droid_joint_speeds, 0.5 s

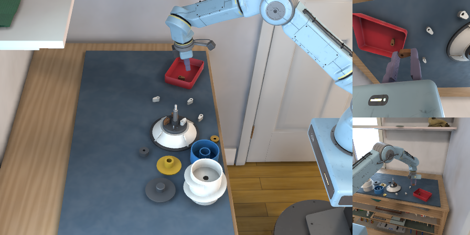R joints 31 52 10 68 -38 83 -49, 605 -285 135, -17 -2 -98, -12 99 0, 25. Torso joints 529. Base. Camera 732 1052 1158, -5 -72 -69, -100 4 4

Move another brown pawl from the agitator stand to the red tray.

[0.17, 0.36, -0.10, -0.28, 0.12, -0.09, 0.18, 1.00, 0.000, 0.000, 0.000, 0.000]
